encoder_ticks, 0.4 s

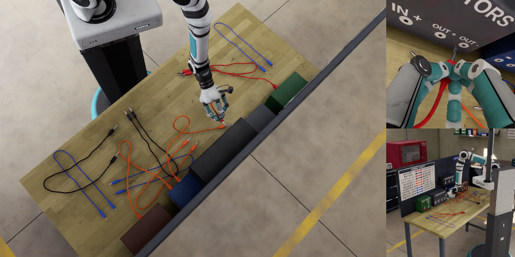R joints -50 63 113 43 -48 105, 505 337 110, 76 12 -63, -5 -97 -24, 7, tips 0 -8 144, 5 0 142, 9 10 146, -1 13 145, -11 -10 146. Torso joints 932. Base. Camera 868 15 1351, -27 15 -95, 37 93 4
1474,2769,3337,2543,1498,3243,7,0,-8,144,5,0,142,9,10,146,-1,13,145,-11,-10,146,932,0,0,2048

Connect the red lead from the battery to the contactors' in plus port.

1438,2846,3256,2452,1497,3250,0,0,3,137,-10,3,131,-7,-8,130,7,-9,129,10,4,130,932,0,0,2048
